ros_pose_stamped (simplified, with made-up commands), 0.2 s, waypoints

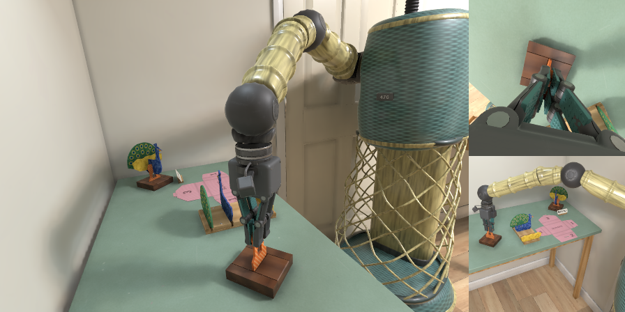R 963 121 95, 1 0 -100, 37 -93 1, 4. Camera 1228 439 373, -55 -78 -29, -80 59 -8
pose: {position: {x: 0.9627, y: 0.1206, z: 0.0952}, orientation: {x: 0.982, y: 0.188, z: 0.004, w: 0.002}}
gripper: {position: 0.0036}

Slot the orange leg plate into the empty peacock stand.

pose: {position: {x: 0.9618, y: 0.1209, z: 0.0860}, orientation: {x: 0.982, y: 0.188, z: 0.004, w: 0.002}}
gripper: {position: 0.0003}
